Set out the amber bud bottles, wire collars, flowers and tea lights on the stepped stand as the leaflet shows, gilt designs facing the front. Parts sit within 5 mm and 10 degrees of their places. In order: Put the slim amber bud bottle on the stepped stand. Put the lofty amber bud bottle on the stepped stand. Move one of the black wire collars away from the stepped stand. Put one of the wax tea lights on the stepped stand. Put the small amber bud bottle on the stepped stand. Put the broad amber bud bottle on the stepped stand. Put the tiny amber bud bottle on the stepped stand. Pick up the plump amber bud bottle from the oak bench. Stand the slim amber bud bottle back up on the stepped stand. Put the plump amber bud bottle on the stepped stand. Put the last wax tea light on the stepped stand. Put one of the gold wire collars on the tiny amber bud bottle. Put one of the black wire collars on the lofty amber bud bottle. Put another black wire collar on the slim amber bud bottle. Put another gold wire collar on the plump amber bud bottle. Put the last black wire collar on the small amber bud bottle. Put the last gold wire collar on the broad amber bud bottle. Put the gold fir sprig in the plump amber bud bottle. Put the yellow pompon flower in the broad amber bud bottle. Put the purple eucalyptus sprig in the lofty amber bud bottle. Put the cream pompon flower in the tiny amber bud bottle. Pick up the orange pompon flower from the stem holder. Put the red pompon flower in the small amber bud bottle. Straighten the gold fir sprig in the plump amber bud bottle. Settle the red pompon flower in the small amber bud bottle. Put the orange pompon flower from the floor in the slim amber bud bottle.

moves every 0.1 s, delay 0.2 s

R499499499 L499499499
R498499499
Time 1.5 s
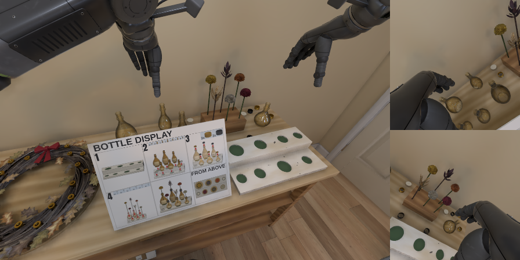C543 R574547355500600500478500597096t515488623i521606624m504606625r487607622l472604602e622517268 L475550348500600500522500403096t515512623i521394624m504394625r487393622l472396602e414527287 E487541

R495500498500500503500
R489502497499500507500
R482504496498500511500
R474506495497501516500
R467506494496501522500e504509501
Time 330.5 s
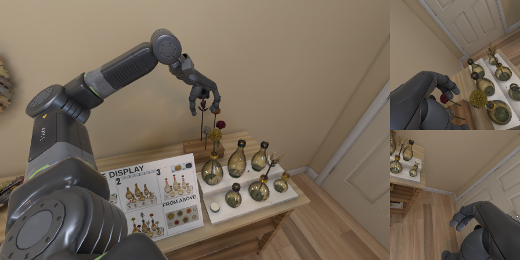C537 R634558223500600500530500595043t515518624i524576626m507576625r490540566l479539560e608553139 L508568365501600500409500459054t515488625i524419626m506419625r490460565l479461559e418551335 E543537

B503498503
B512491512
L501500501 B524483525
B536474537
B545468546
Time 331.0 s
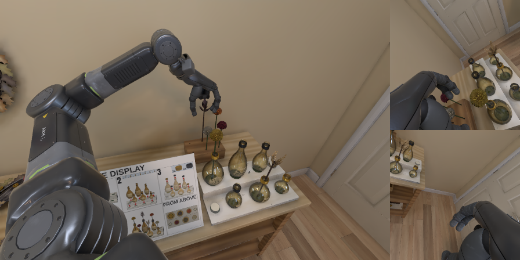C537 R635557223501600500530499595043t515518624i524576626m507576625r490540566l479539560e609553138 L509568365501600500409501459054t515488625i524419626m506419625r490460565l479461559e420551336 E543537

B550465551
B550466551
B546468547
B537474539
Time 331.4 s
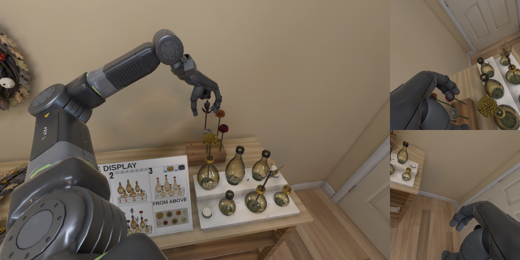C537 R635559223499600500530500595043t515518624i524576626m507576625r490540566l479539560e603553137 L509568365500600500409500459054t515488625i524419626m506419625r490460565l479461559e417551337 E543537

B526481528
B513491515
hold
hold
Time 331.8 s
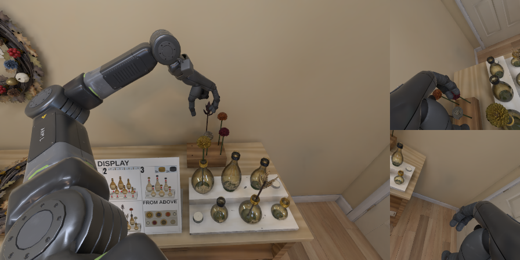C537 R633559223499600500530500595043t515518624i524576626m507576625r490540566l479539560e605553138 L507569365500600499409500459054t515488625i524419626m506419625r490460565l479461559e415551334 E543537

hold
hold
hold
hold
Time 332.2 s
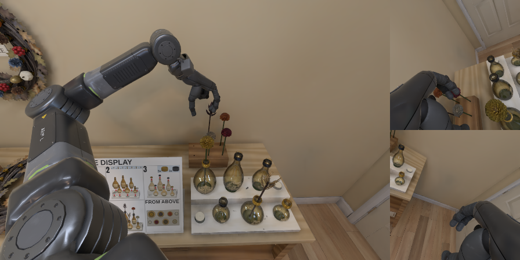C537 R634558223500600500530500595043t515518624i524576626m507576625r490540566l479539560e610553139 L508568365501600500409501459054t515488625i524419626m506419625r490460565l479461559e419551335 E543537

hold
hold
hold
L501502513500496500500t500504500i500496500m500496500
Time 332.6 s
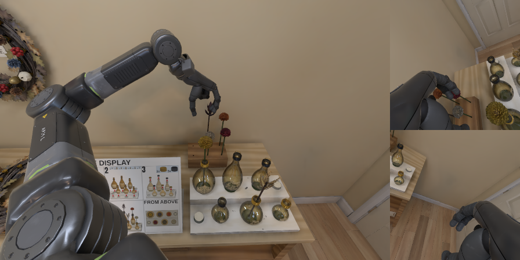C537 R634558223500600500530500595043t515518624i524576626m507576625r490540566l479539560e608553139 L508568365500600499409500459054t515488625i524419626m506419625r490460565l479461559e417551335 E543537

L505505527500491500500t500507500i500492500m500492500
L509508542500486500500
L511510551500482500500
L512511556500480500500
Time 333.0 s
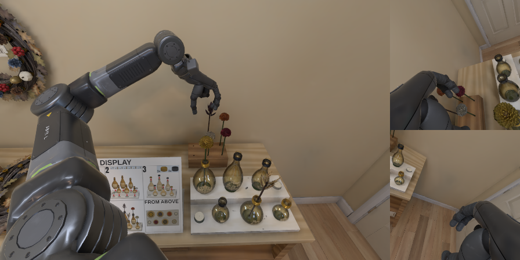C537 R634558223500600500530500595043t515518624i524576626m507576625r490540566l479539560e609553139 L510570372501600499412500452063t515492625i524413626m506414625r490460565l479461559e420551336 E543537

L511511557501480500500
L511510557501481500500
L511511557501481500500e534494513
L511511556501480501500
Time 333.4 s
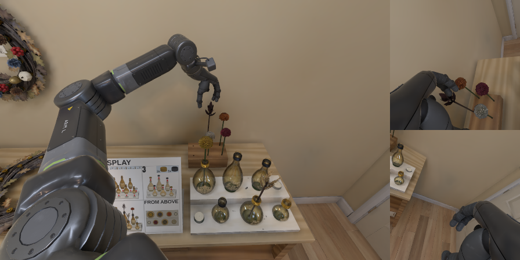C537 R634558223500600500530500595043t515518624i524576626m507576625r490540566l479539560e608553139 L514574394501600499428500430068t515495625i524411626m506412625r490460565l479461559e429550341 E543537

L510510552502481501500
L508513538501486500500
L504514524501492500500
L501509510501496500500
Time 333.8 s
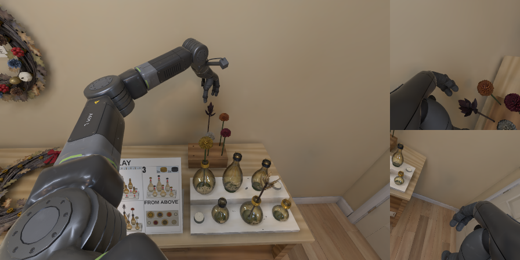C537 R634559223500600500530500595043t515518624i524576626m507576625r490540566l479539560e608553138 L518579415500600499448499414068t515495625i524411626m506412625r490460565l479461559e444549346 E543537

hold
hold
hold
hold
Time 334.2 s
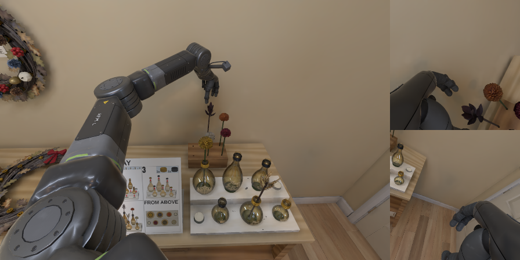C537 R634559223500600500530500595043t515518624i524576626m507576625r490540566l479539560e608553138 L519583420500600499453499412068t515495625i524411626m506412625r490460565l479461559e450550347 E543537

hold
hold
hold
L499498499
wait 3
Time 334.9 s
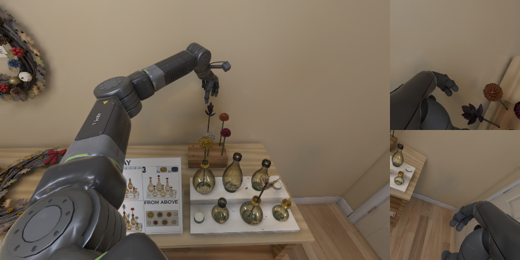C537 R634559223500600500530500595043t515518624i524576626m507576625r490540566l479539560e608553138 L519583419500600500453500412068t515495625i524411626m506412625r490460565l479461559e449550347 E543537

L500507499
L501516499501501500500
L501522499
L500521500
L499522500
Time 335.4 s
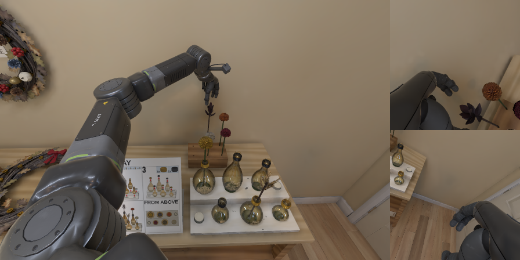C537 R634559223500600500530500595043t515518624i524576626m507576625r490540566l479539560e608553139 L519586419500600500452500412068t515495625i524411626m506412625r490460565l479461559e449551347 E543537

L499522499
L499520499
L500516499
L500509500
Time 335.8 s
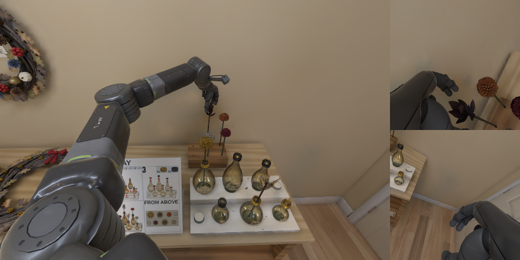C537 R634559223500600500530500595043t515518624i524576626m507576625r490540566l479539560e608553138 L519595419500600500452500412068t515495625i524411626m506412625r490460565l479461559e448555347 E543537

hold
hold
L499499499t500499500i500501500m500503500
Lt500497500i500503500m500505500
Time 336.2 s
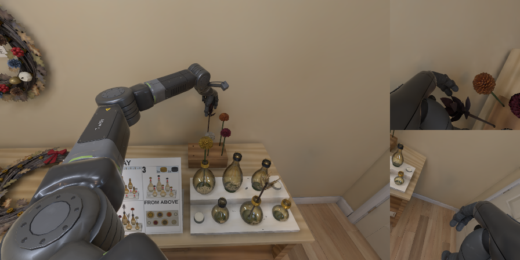C537 R634559223500600500530500595043t515518624i524576626m507576625r490540566l479539560e608553138 L519600419500600501452500412068t515495625i524411626m506412625r490460565l479461559e448556347 E543537

Lm500505500
Lt500497500i500503500m500505500
L500499499t500497500i500503500m500505500
Li500504500m500505500
Lt500497500m500505500
